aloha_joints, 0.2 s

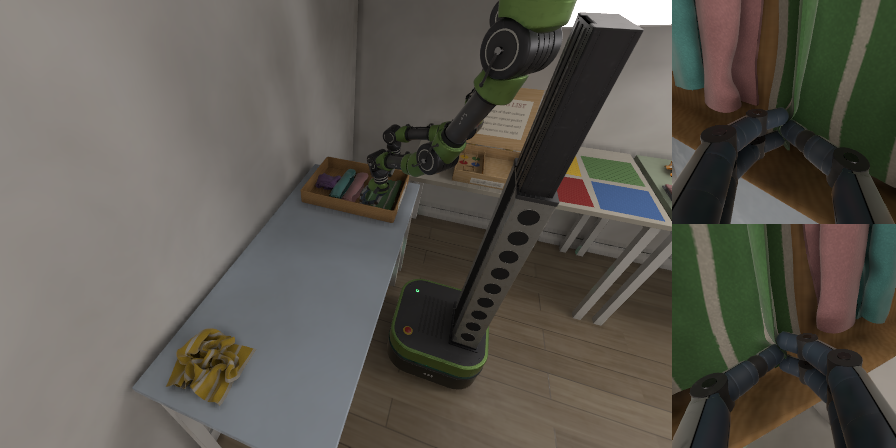R joints 16 2 72 -3 -85 -15, 480 -320 849, 47 0 -88, 88 0 47, 0, tips 0 -9 144, 12 2 146, -12 2 145. L joints -40 19 49 8 -77 37, 479 -72 848, 47 0 -88, -88 0 -47, 0, tips 0 5 145, 12 -5 146, -12 -5 146. Torso joints 844. Base. Camera 172 1090 1760, 27 -70 -66, -93 -36 0
[-0.689, 0.327, 0.858, 0.136, -1.348, 0.651, 0.00, 0.000, 0.005, 0.145, 0.012, -0.005, 0.146, -0.012, -0.005, 0.146, 0.272, 0.033, 1.255, -0.054, -1.483, -0.266, 0.00, 0.000, -0.009, 0.144, 0.012, 0.002, 0.146, -0.012, 0.002, 0.145, 0.844, 0.000, 0.000, 0.000]

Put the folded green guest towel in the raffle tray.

[-0.682, 0.347, 0.814, 0.135, -1.327, 0.642, 0.00, 0.000, -0.021, 0.128, 0.012, 0.014, 0.135, -0.012, 0.013, 0.136, 0.268, 0.053, 1.219, -0.054, -1.465, -0.262, 0.00, 0.000, 0.014, 0.131, 0.012, -0.017, 0.135, -0.012, -0.015, 0.136, 0.844, 0.000, 0.000, 0.000]
